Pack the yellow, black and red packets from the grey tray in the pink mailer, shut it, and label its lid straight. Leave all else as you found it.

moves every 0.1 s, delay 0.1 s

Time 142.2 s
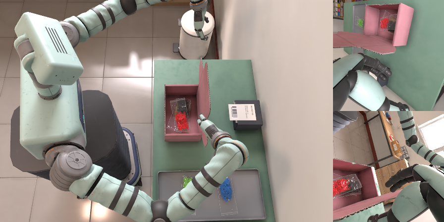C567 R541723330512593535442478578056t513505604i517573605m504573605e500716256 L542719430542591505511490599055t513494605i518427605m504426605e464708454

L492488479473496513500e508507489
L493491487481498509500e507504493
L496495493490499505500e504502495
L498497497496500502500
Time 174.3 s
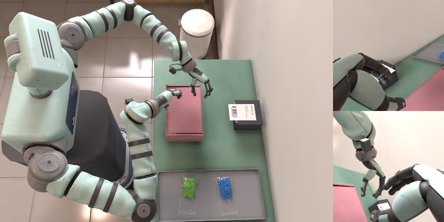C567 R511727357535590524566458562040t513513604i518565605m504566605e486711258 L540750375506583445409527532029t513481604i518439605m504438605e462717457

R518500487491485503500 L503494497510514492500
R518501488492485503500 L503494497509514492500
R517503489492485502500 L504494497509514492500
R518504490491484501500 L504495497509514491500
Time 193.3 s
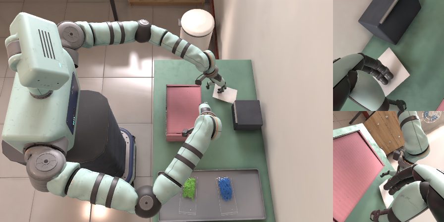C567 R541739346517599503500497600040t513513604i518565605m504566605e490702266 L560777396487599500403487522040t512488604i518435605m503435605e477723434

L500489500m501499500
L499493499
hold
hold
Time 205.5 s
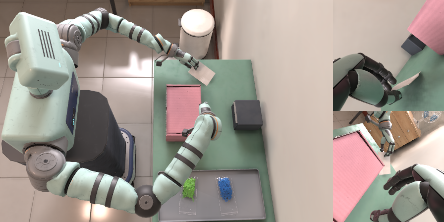C567 R541739346517599503500497600040t513513604i518565605m504566605e490702266 L536774423559579483429561534007t513470605i518449606m503452606e426741465

L500490499t500495499i500508499
L500488498t500494499i500507499m500500499
L499486498t500495500i500506500
L499485499t501490496i499506497m500505498
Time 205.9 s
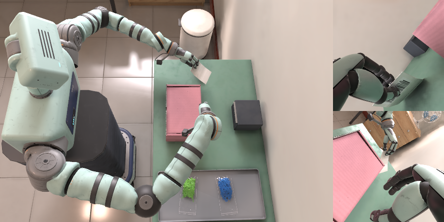C567 R541739346517599503500497600040t513513604i518565605m504566605e490702266 L536769423559579483429561534000t513466605i518455606m503454605e427739466

L499484499t502479490i498513493m501510496
L499485499t504472483i498518489m501514494
L499486499m501511494
L499487499i501519489m500511494
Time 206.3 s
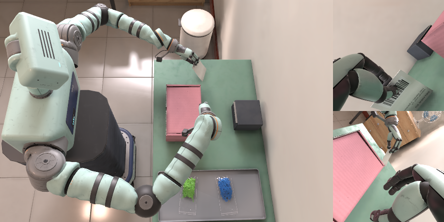C567 R541739346517599503500497600040t513513604i518565605m504566605e490702266 L536763423559579483429561534000t514463603i517456605m503457605e427736468

L499491499i499519490
hold
hold
hold
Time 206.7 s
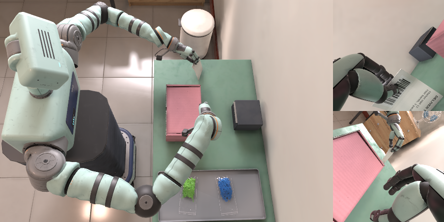C567 R541739346517599503500497600040t513513604i518565605m504566605e490702266 L536762423559579483429561534000t514463603i518456605m507457605e427735468

L499487499
L498474498501501500500
L495467493506503499500
L491464486511505499500i498518490m497512493
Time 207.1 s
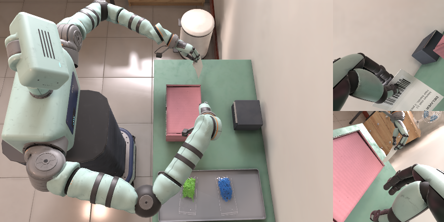C567 R541739346517599503500497600040t513513604i518565605m504566605e490702266 L536753422559579484430560538000t515463603i518456605m507457605e428730471

L489467484515507499500
L489473484516508499500
L491480488515510498500
L493487491515511498500
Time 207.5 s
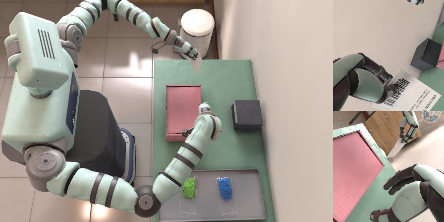C567 R541739346517599503500497600040t513513604i518565605m504566605e490702266 L532741416560580496437550559000t514463603i517456605m505458605e432716475

L495491493515511498500
L496492494514512499500
L496493495514512499500
L496494495514512498500
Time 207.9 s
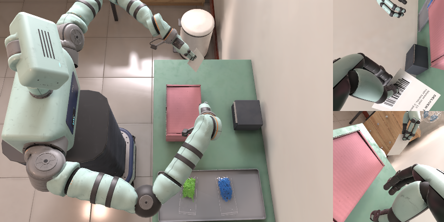C567 R541739346517599503500497600040t513513604i518565605m504566605e490702266 L531739414561579503450536579000t514463603i517456605m505458605e435703476

L496496495514512498500
L496497496514512499500
L497497496514512499500
L497497496514512498500
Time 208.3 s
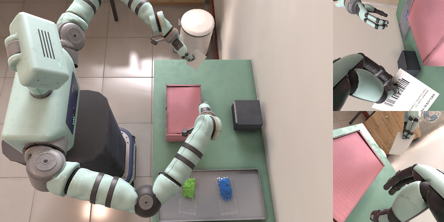C567 R541739346517599503500497600040t513513604i518565605m504566605e490702266 L530738412565576509466518592000t514463603i517456605m505458605e438695475

L497497497514512498500
L497498497514512498500
L498499497514512498500
L498499497513513498500t502474485
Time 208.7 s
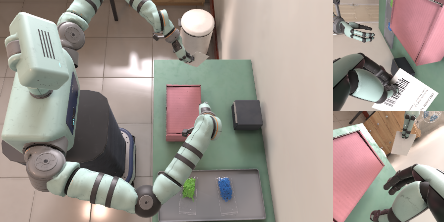C567 R541739346517599503500497600040t513513604i518565605m504566605e490702266 L529737412569571512487496599000t514463603i517456605m505458605e440693474

L498499497513513498500
L497498496514512497500
L497498495514512497500
L497499494514512498500
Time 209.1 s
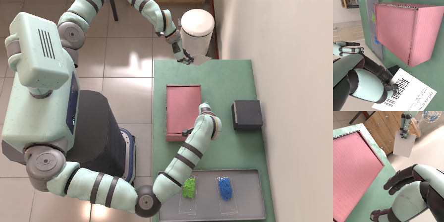C567 R541739346517599503500497600040t513513604i518565605m504566605e490702266 L529737410574566513506475597000t514463603i517456605m505458605e443692473

L497499494514512498500
L497499493514511497500
L496499491514512497500
L496498490514512498500
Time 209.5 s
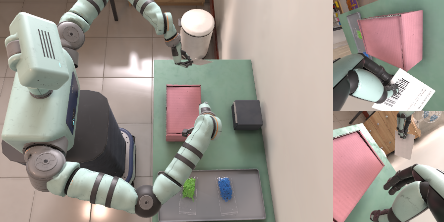C567 R541739346517599503500497600040t513513604i518565605m504566605e490702266 L528737408578561512519457588000t514463603i517456605m505458605e447693471

L495499489513512498500
L495499488513512497500
L495498486514512497500
L494498484514511497500
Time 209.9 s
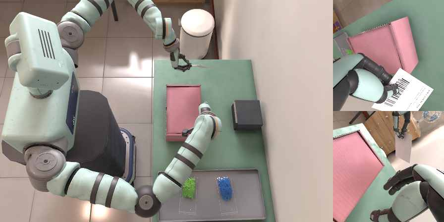C567 R541739346517599503500497600040t513513604i518565605m504566605e490702266 L526737402583556510533439572000t514463603i517456605m505458605e452693468

L493499482514511497500
L493499479514512497500
L492499476514512497500
L492498473514512497500t501474485
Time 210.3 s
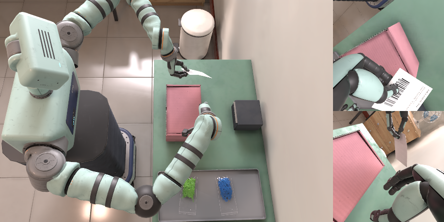C567 R541739346517599503500497600040t513513604i518565605m504566605e490702266 L524738393586550506541424551000t514463603i517456605m505458605e460693462

L491498469514512497500
L489499467513511497500
L489499465513511496500
L489499465514512496500
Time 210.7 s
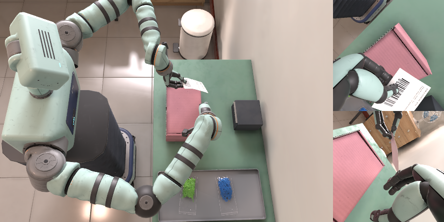C567 R541739346517599503500497600040t513513604i518565605m504566605e490702266 L520737379589545500544414526000t514463603i517456605m505458605e472692451

L489500465514512497500
L490503467513511497500
L493511478508507498500
L496517490504503499500
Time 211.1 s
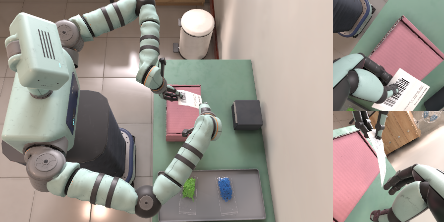C567 R541739346517599503500497600040t513513604i518565605m504566605e490702266 L517741365591542494542409502000t514463603i517456605m505458605e481692437

L497511498
L498503500
hold
hold
